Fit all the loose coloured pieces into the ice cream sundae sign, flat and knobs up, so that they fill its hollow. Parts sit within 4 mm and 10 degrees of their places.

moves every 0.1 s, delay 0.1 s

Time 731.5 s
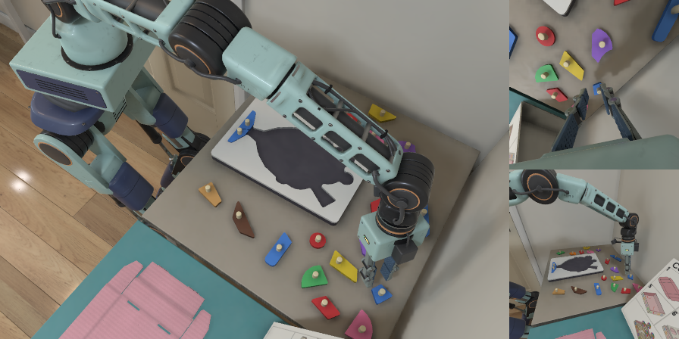C559 R561705310506598481594500534030e485610368

R508508491498499499500
R504508497
R502507499
R501505500
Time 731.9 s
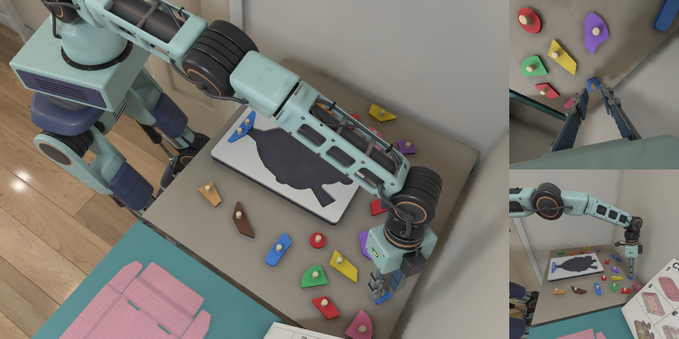C559 R563709308507598480594500534030e487617369

R501502500
hold
hold
R500500500
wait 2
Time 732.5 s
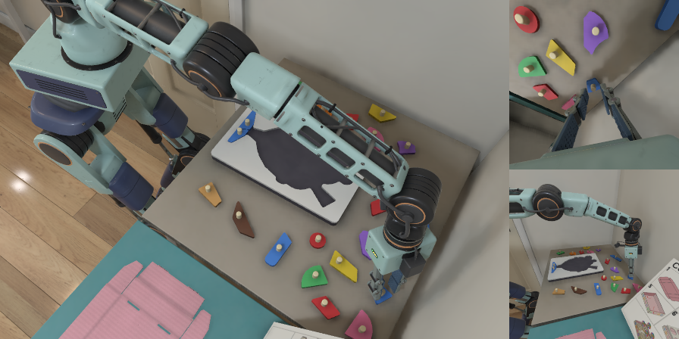C559 R563709308507598480594500534030e487617369

R500503499
R500507499
R499511500
R500511500500500499494
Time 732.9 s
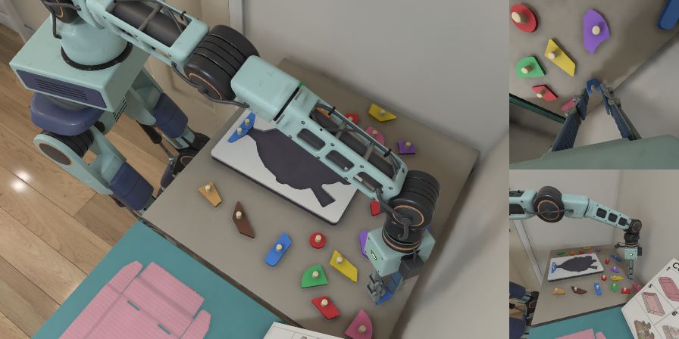C559 R563712308507598480594500534030e487619369

R500508499
R500505499500500500500
hold
hold
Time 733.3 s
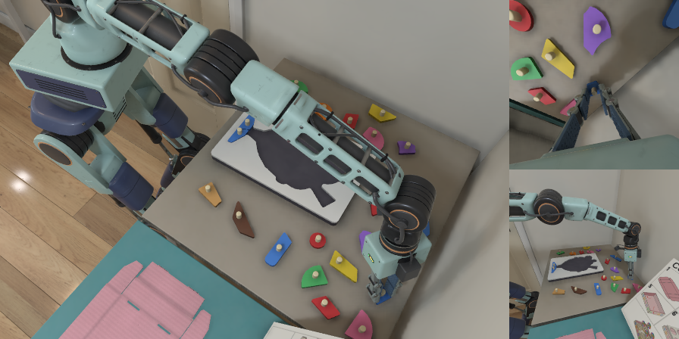C559 R563714308508598480594499534024e487621369

hold
R500503501500500500490
R500503501500500500490
R500503500500500500490
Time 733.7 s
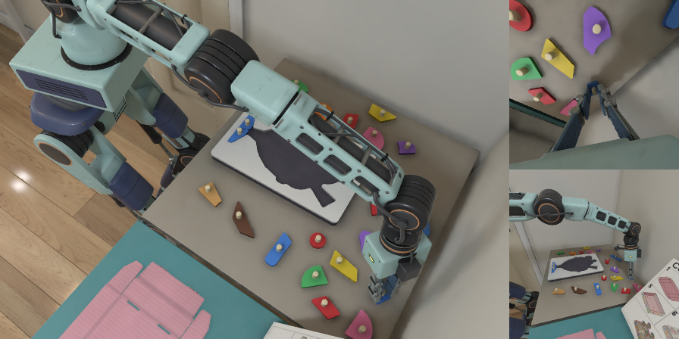C559 R563714308508598480594499534013e487621369

R500502500500500500493
R500502500500500500493
R499502500500500500494
R499502500500500500494
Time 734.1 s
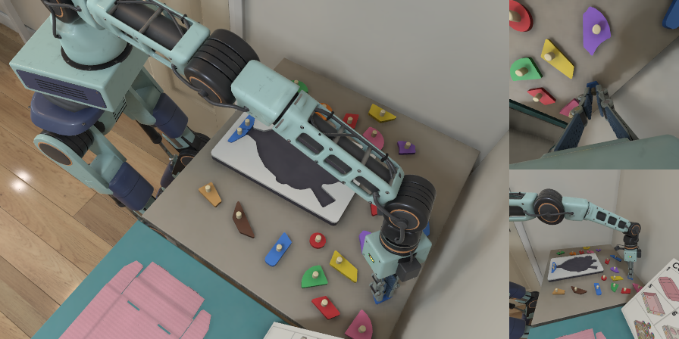C559 R563714308508598480594499534010e487620369

R500502500500500501495
hold
R500502500500500500500
hold
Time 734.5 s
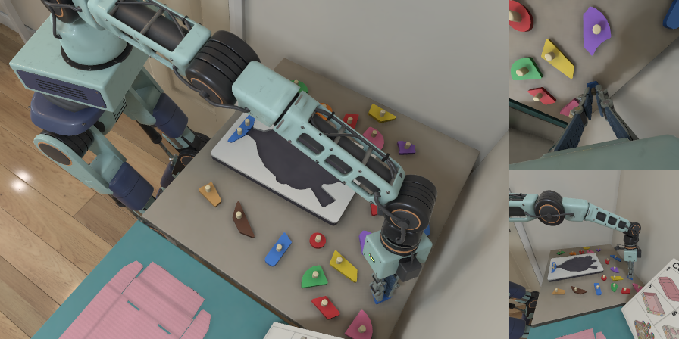C559 R563714308508598480594500534010e487621369

hold
hold
hold
R500495500
R500486500
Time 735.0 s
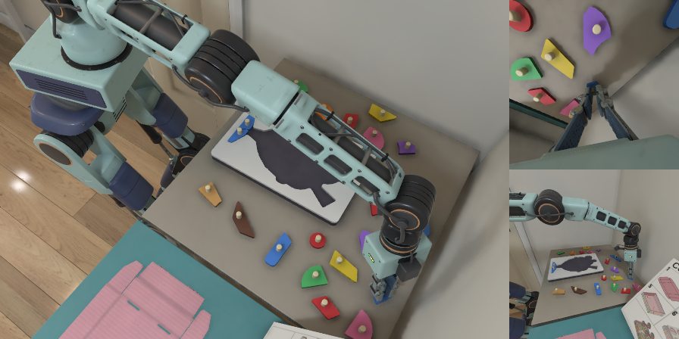C559 R563714308508598480594500534010e487620369

R498474501
R496469505
R492474513501498500500
R485483523501496501500
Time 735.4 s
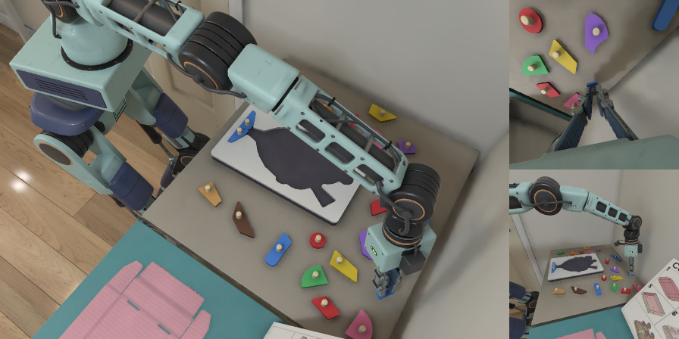C559 R561702311509598480593499536010e485605368

R477492534500494501500
R471497543500493500500
R467500549501492500500e481450511
R465501553501491501500e482456514
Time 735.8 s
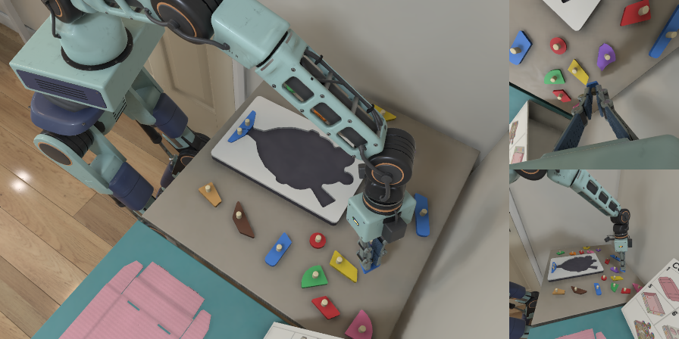C559 R552700325511597480590499544010e477581373

R466501553501491502500
R466502553502491502500
R466501553502491501500
R466501552501492501500
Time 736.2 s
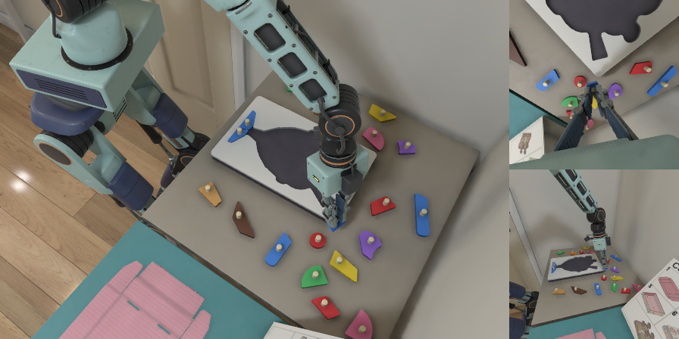C559 R538700348513597482583499556010e471566382

R466501552500492501500
R466501552500491501500
R466500553501491501500
R467500551501491502500
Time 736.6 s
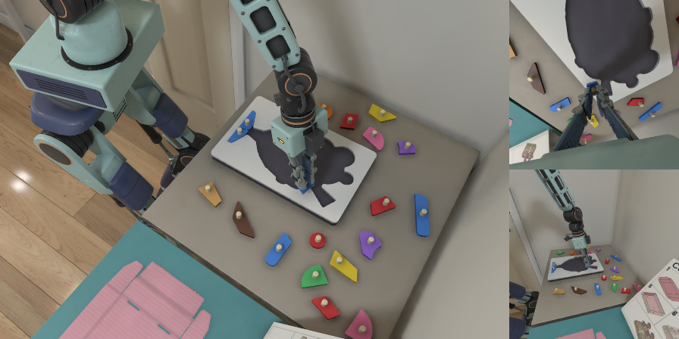C559 R523700371516597484575499566010e469555397

R467501551500491502500
R467501551500492501500
R469501549500492500500
R472502544501493501500
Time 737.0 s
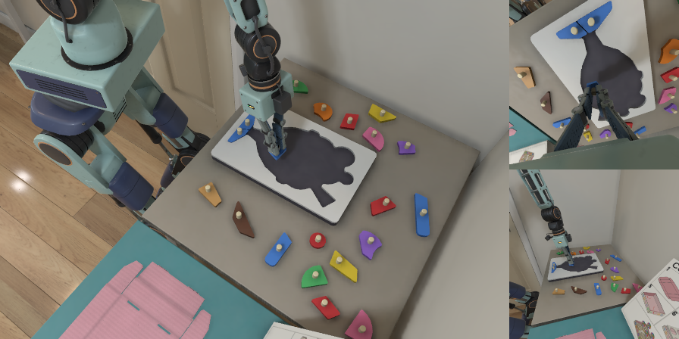C559 R509700394517598486566499575010e468549418

R479505534501494501500
R484508524500496501500
R491511514
R497511505500499500500
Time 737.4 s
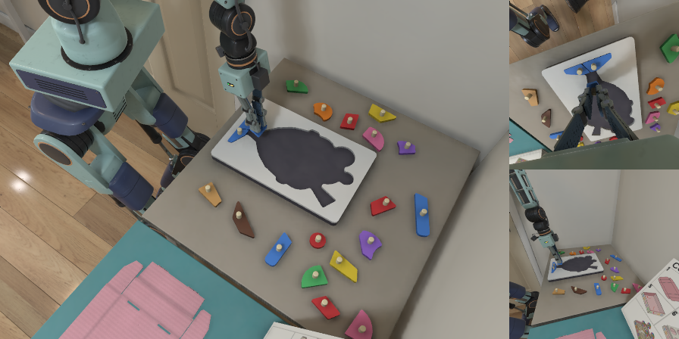C559 R500703408517598488560499580010e469550431

R500510500
R500508500
R500505500
R500502500
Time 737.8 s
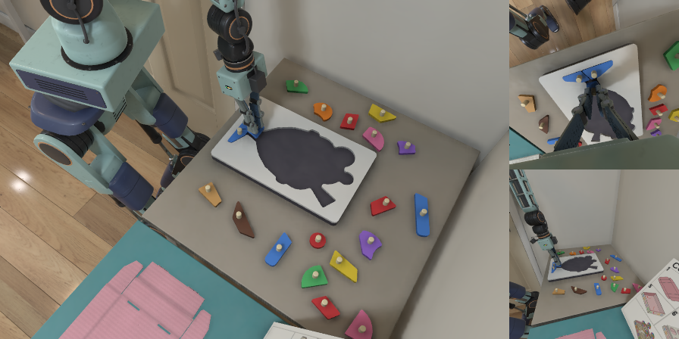C559 R500707408518598488559499581010e473553434

hold
hold
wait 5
R500501500501500501500
R500502500504499504500
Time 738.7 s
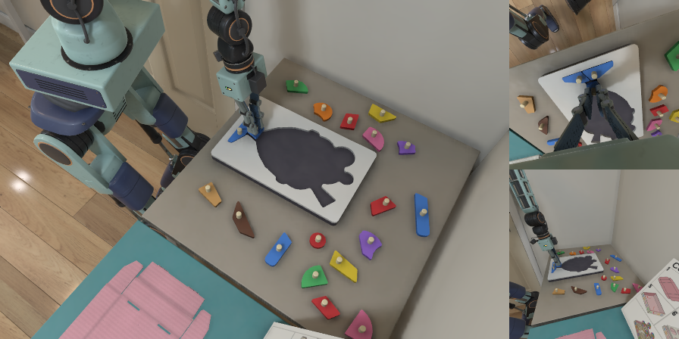C559 R500707408517598488559499581010e473553433

R501501499506498505500
R502500498
R501501499
R500503500500499500500
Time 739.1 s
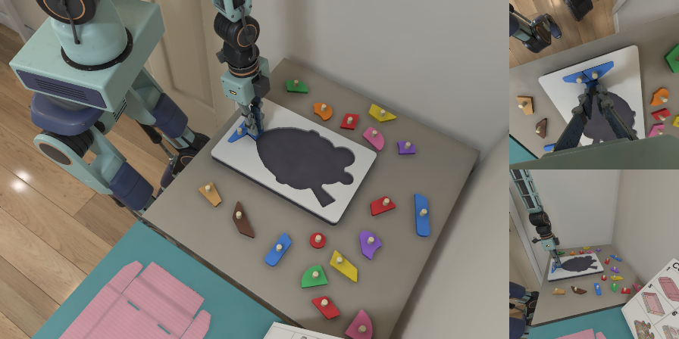C559 R501707407513599494558497582010e472553419

R500505499
R500505500
R499504501
R498503501
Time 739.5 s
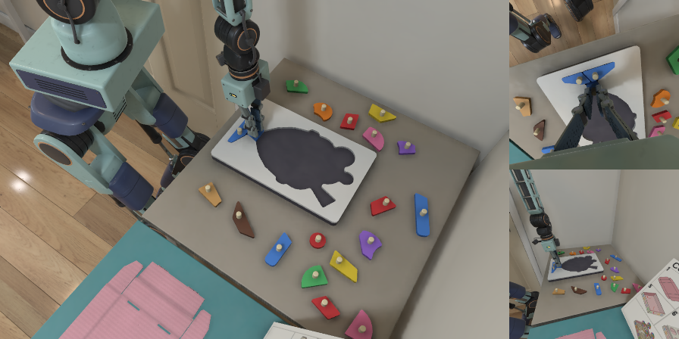C559 R501709408513599494557497582010e475554421

R499503501
hold
hold
R500500500500500500500
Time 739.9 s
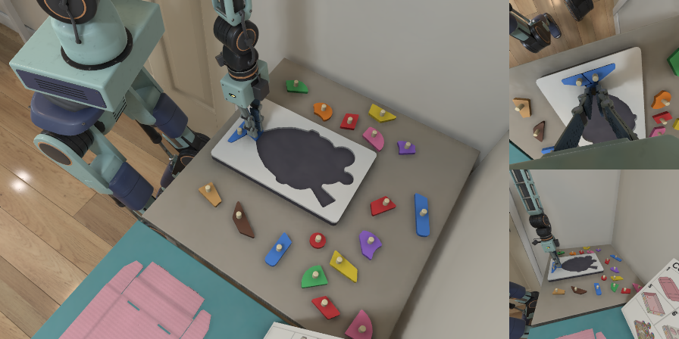C559 R500710408513599494557498582010e475555422

hold
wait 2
R500500500500500500510
R500500500500500500508
hold
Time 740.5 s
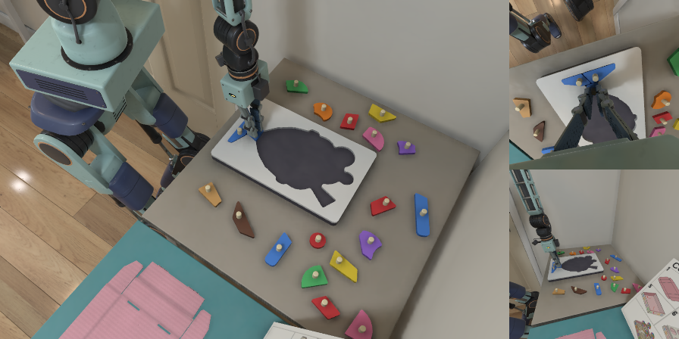C559 R500710408513599494557498582017e475555422

hold
hold
hold
R500495501
R499490500501501500511
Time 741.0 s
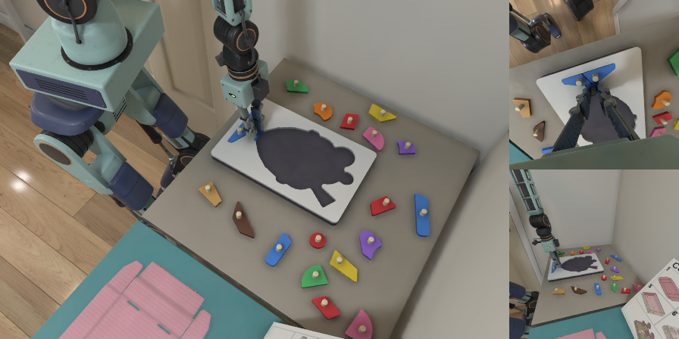C559 R500708408513599494557498582018e474554422

R498488494
R498490486501501501500
R496494476501501502500
R494498465501502502500
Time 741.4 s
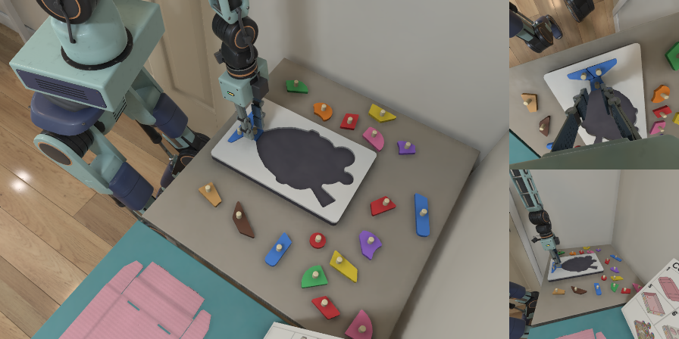C559 R499705402512599495558498581029e468550410

R493500454502504503500
R491501447502504504500
R491500442502504504500
R491500443502504503500
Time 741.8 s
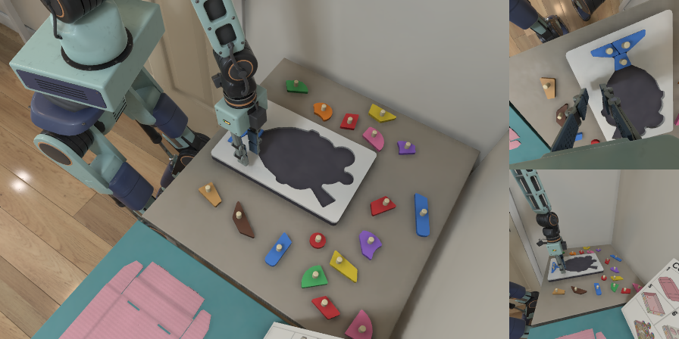C559 R496705380506600497563499578029e458553386

R491500444502505503500
R491501448502504503500
R493503457502503502500
R495505468501503501500
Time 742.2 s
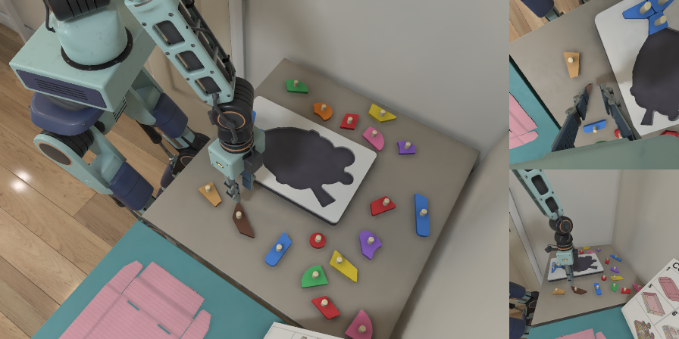C559 R492705358502600500567499574029e448559369

R497506480500502501500
R499508490
R500508496
R500507499
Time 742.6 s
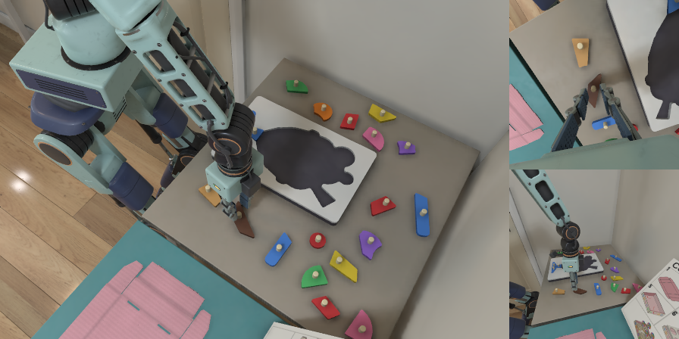C559 R491709352501600500569499573029e448563365

R500504500
R500502500
hold
R500501500
hold
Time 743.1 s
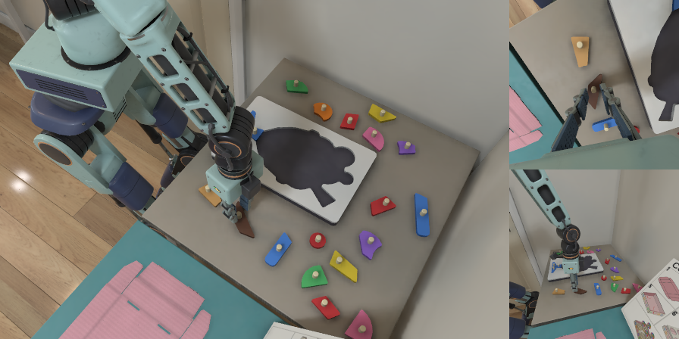C559 R491710352501600500568499573029e449563365

hold
R500503500
R499507499
R500510499
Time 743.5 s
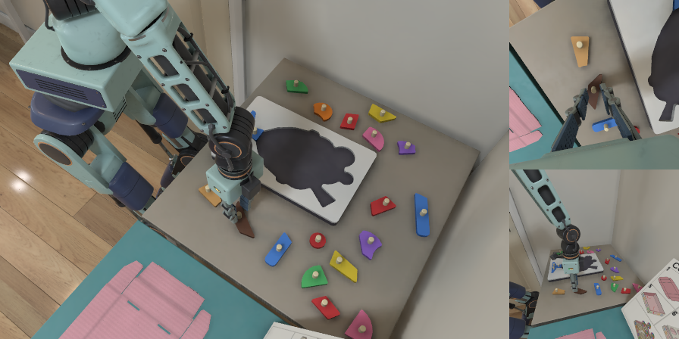C559 R491711352501600500568499573029e449564365

R500510500500500501494
R501507500
R500504499
R500503499
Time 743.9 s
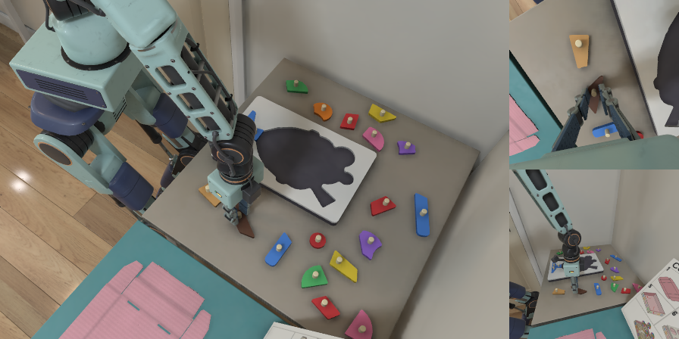C559 R491714352500600500569500573023e452566364

hold
R500503499500500500490
R500503499500500499490
R500502500500500500481
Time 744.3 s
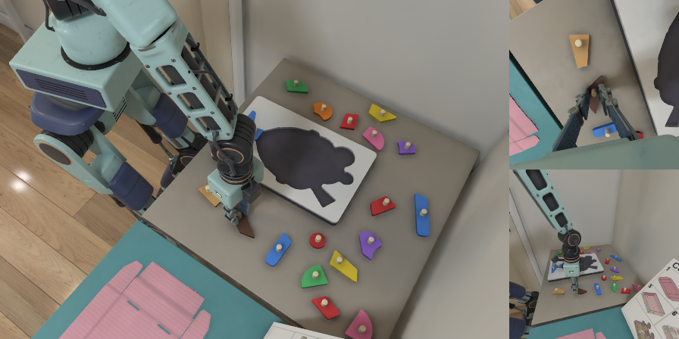C559 R491714352500600500569500573014e452566364

hold
R500502500500500500500
hold
hold
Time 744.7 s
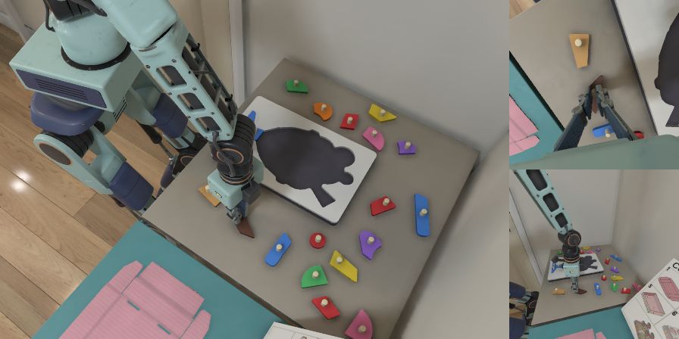C559 R491714352501600500569500573010e452566364

hold
R500495500
R500487500
R500476502
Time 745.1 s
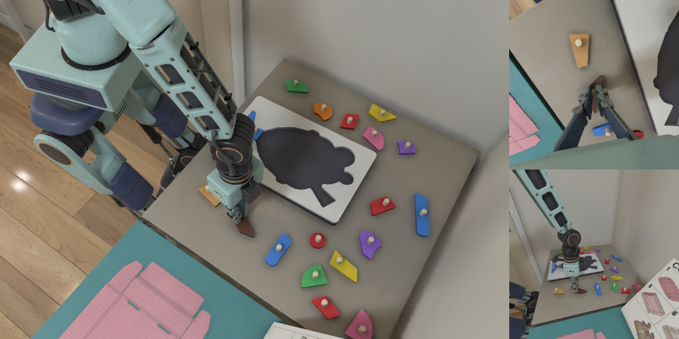C559 R491712352501600500569500573010e450565365

R501471505500502500500
R504475513500507500500
R508483522500512500500
R511492534501518501500
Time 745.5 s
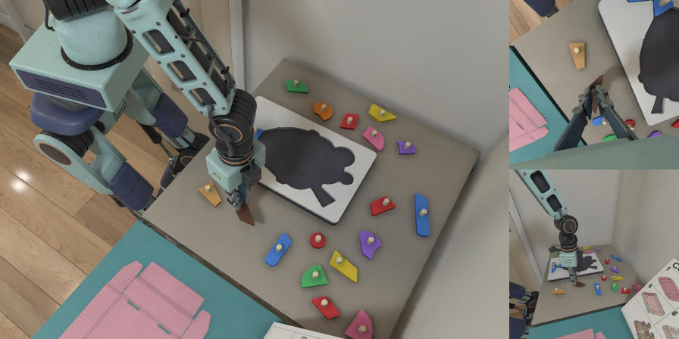C559 R492701357501600499575500566010e448557372

R515498544501524501500e521492525
R517500550500528501500e525493531
R518500555500530500500e527493537
R518500556500531500500e526494539
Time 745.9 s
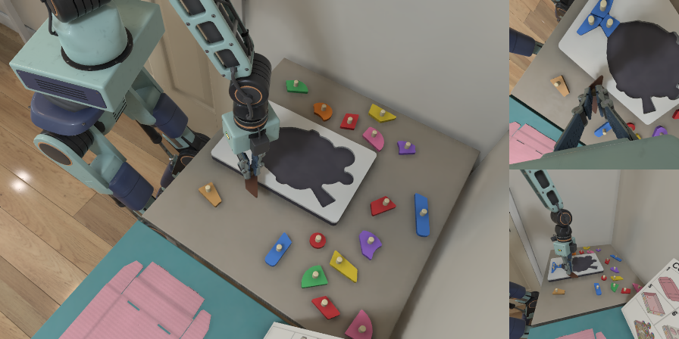C559 R500701378500600500595500531010e459553386

R518500554500530500500
R516501549501527500500
R514502544501524499500
R511505532500518499500
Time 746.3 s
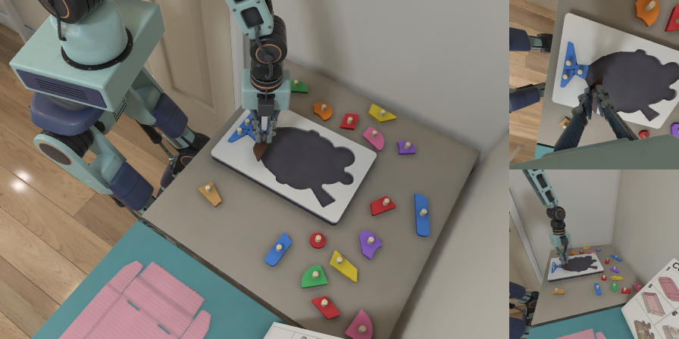C559 R508701402501600500599499487010e468552402

R507508522500513500500
R504510512501507500500
R502510504
R500509500
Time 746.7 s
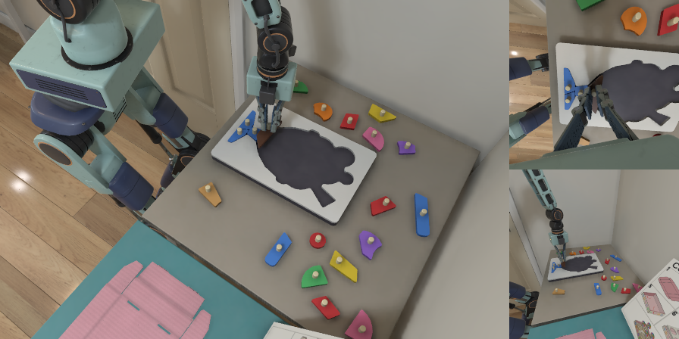C559 R509705406500600501598500478010e473555406

R500507500
R500504500499500500500
R500503500
R500501500
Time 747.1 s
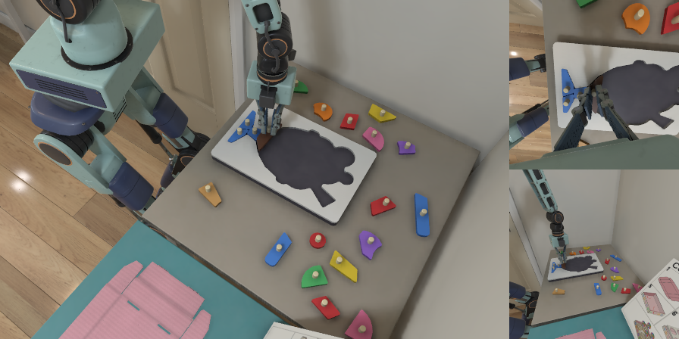C559 R509708406500600500598500478010e475556407

hold
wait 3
R500501500
R499502499
R499503499
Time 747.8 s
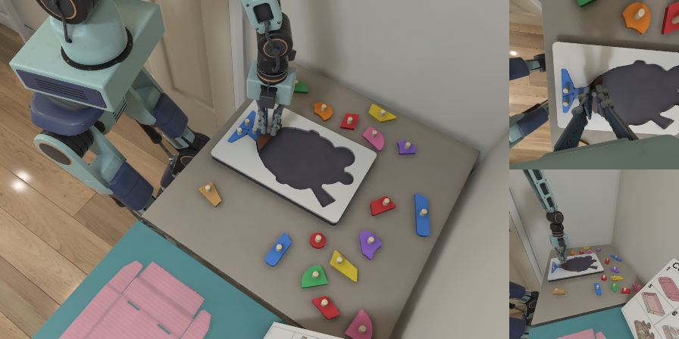C559 R509708406500600500598500478010e475557407

R500504499
R500504500
R500504501
R499504501
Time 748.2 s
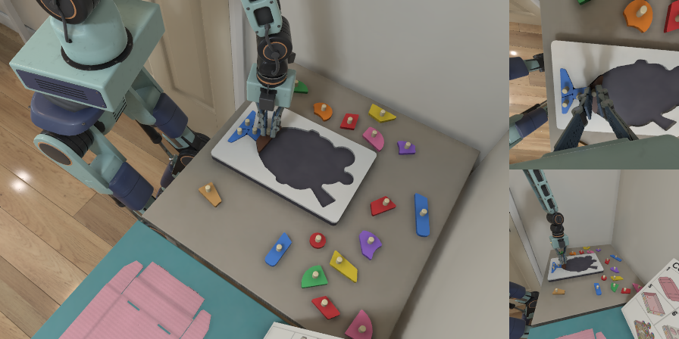C559 R509709406500600500598500478010e476558407

R499503500
hold
hold
R500500500500500500510
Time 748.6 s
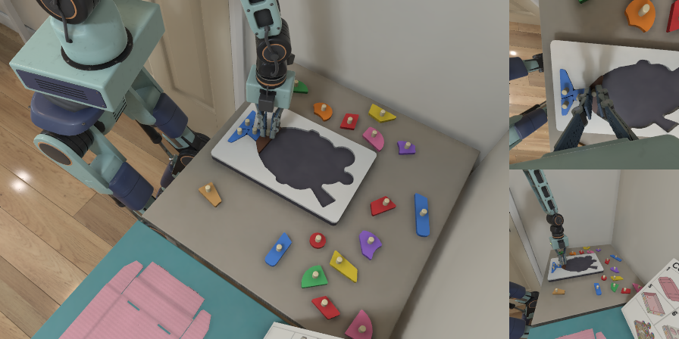C559 R509710406501600500598500478010e477558407

R500500500500500500509
hold
hold
R500500500
R500495500
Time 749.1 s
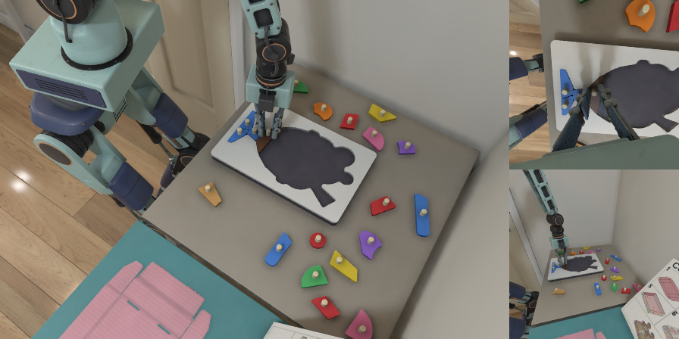C559 R509710406501600500598499478019e477558407

R500488499500500500510
R502486495500501500500
R506489488500502500500
R511494477500503500500
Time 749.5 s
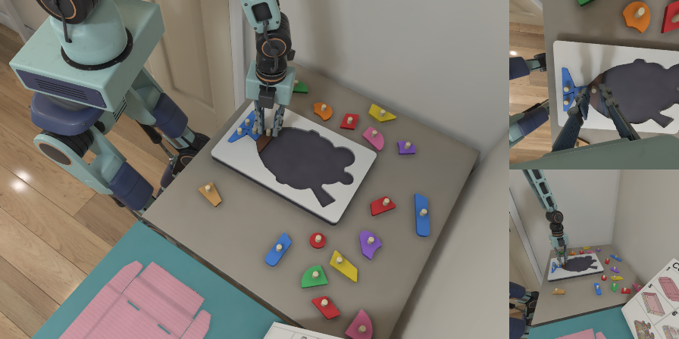C559 R509706405501600500597499477029e473555406

R516498466500505500500e498507475
R520500455500507500500e500511469
R523501447500507500500e502514470
R525500444500508500500
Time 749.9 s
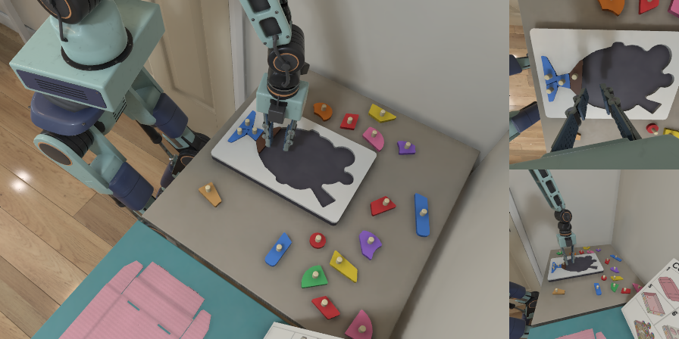C559 R517705388500600500595500469029e473560394

R525500444500508500500
R525500445500508499500
R525500443499508499500
R525500443499508499500
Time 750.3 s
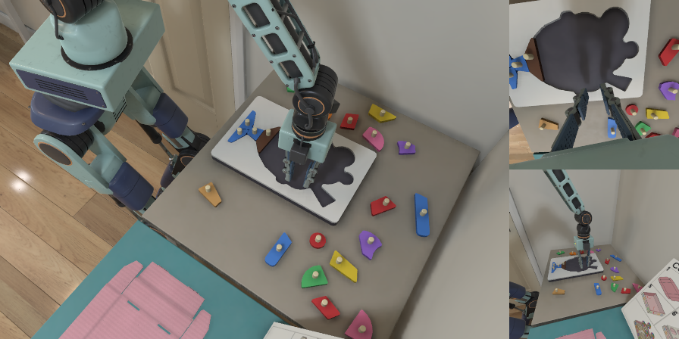C559 R527705363500600501591500458029e475569382

R525500445499507499500
R525501445499507499500
R524501447499507499500
R520502456499506499500e506533481
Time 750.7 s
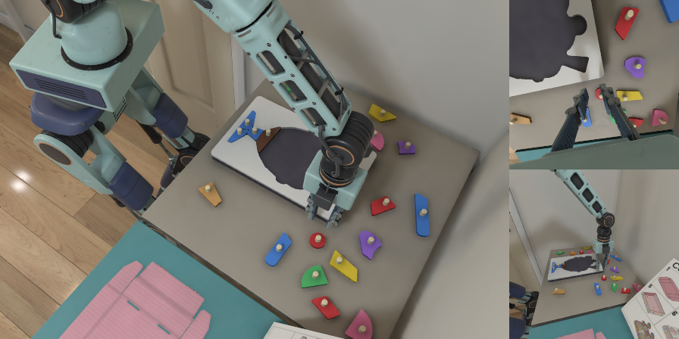C559 R537705339500600500585500448029e478582373

R516503465499505499500
R510506477499503499500
R506508488499502499500
R503509495
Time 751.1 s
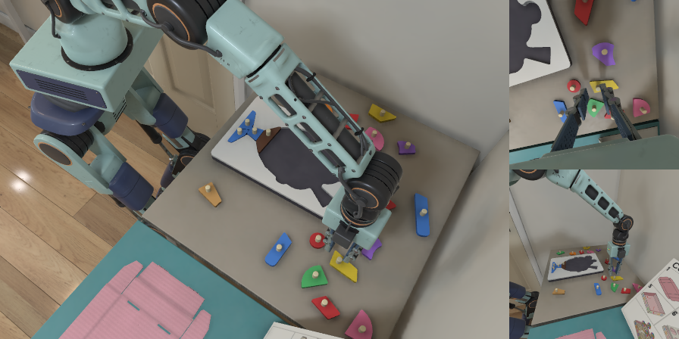C559 R543707326501600500582500442029e480593368

R501508499
R500505500
R500503500
hold
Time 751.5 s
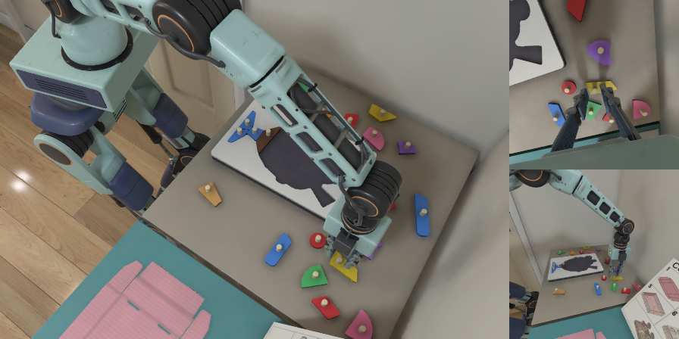C559 R543710325501600500581499442029e480595368

hold
hold
R501503500
R501507499
R501510499500500501500
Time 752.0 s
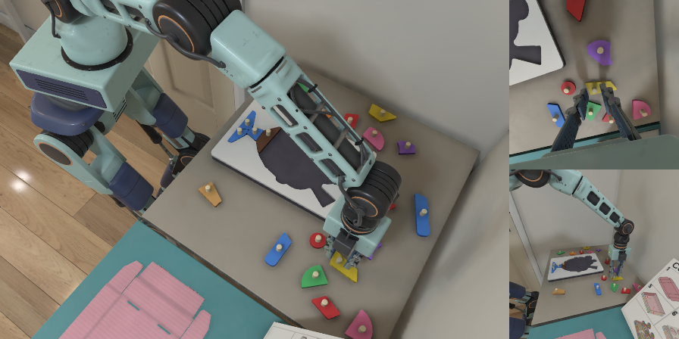C559 R544711325501600499581499442029e481596368

R500510499500500501494
R500509500
R500505500
hold
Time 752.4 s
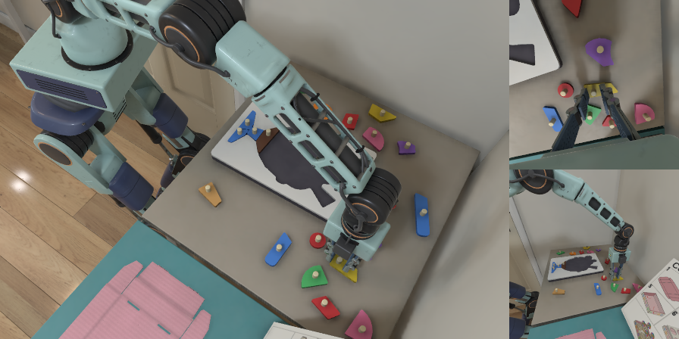C559 R544714324500600499581499442023e482599368

R499503501500500500500
R499503501500500500490
R499503501500500500490
R501502500500500500482
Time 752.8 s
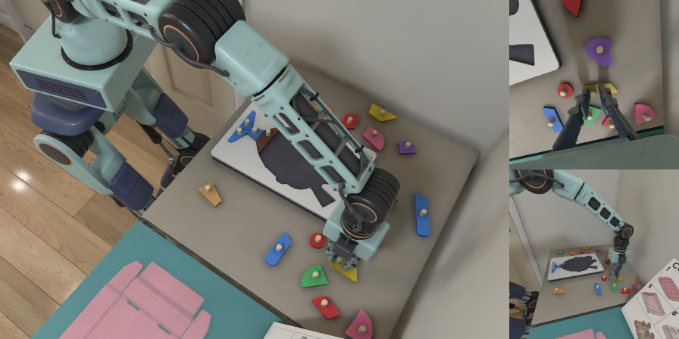C559 R544714325501600499581499442014e482598368

hold
hold
hold
hold
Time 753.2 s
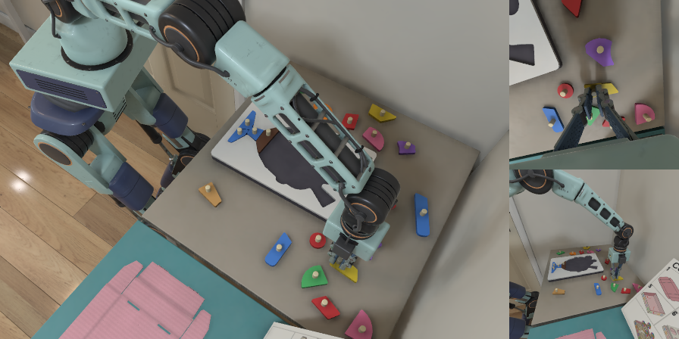C559 R544714324500600499581499442011e482599368

hold
R500495500
R500487500
R500476501500499500500
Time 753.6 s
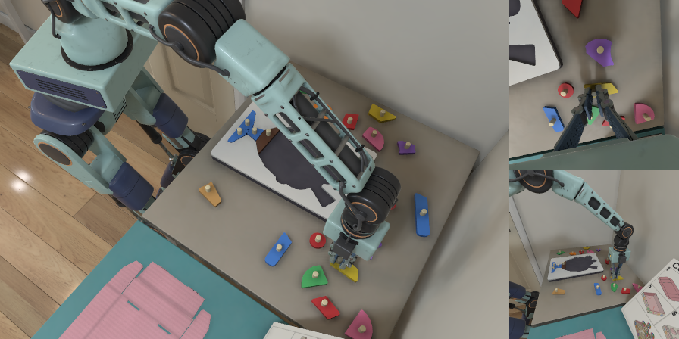C559 R544711324501600499581499442010e481597368

R498470504500497500500
R495474512500492500500
R491481522500486500500
R487491533500479501500
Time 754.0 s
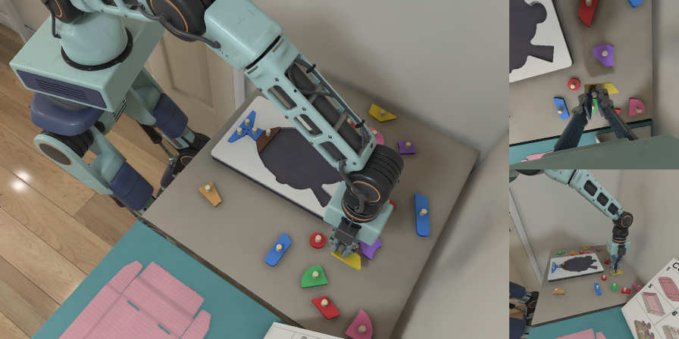C559 R541701331501600498590498456010e478585371

R484497543501473501500
R481500551501468501500e487471509
R479500553501466500500e486472510
R479500555501465500500e488475512
